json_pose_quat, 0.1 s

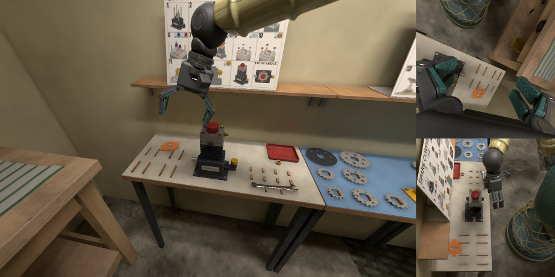R 549 81 296, -12 32 -94, -1 95 32, 112. Camera 138 1 509, 82 2 -57, 2 -100 0
{"arm": {"position": [0.549, 0.081, 0.296], "rotation": [0.057, 0.013, -0.985, -0.163], "gripper": 0.112}}

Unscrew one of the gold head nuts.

{"arm": {"position": [0.563, 0.043, 0.293], "rotation": [0.038, -0.018, -0.994, -0.101]}}
